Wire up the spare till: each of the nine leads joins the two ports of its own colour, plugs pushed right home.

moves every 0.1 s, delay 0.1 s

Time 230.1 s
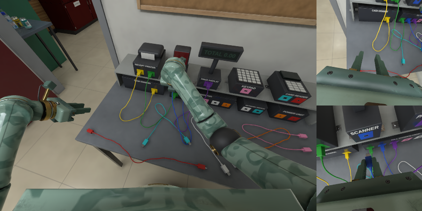C553 R524614364513586549596500474018e557592283 L423609327536573558585500447034e395597230 E500553

hold
R502499504
R504499508
R507499514500501500500
R508499519
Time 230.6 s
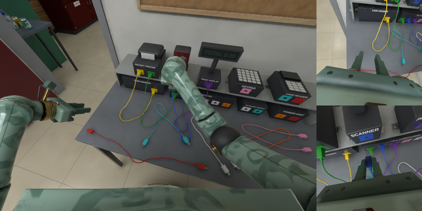C553 R525613365513586549596500474018e557591284 L423609327536573558585500447034e396597230 E500553

R508498521
R508499519501500500500
R506499515
R504499512
R503500510
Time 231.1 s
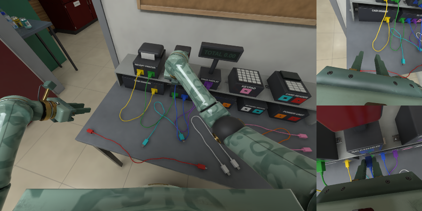C553 R529613375514586549596500473018e558585289 L423609327536573558585500447034e395597230 E500553

R504500509501500499500
R504501511
R505501513
R505501514
R504501511
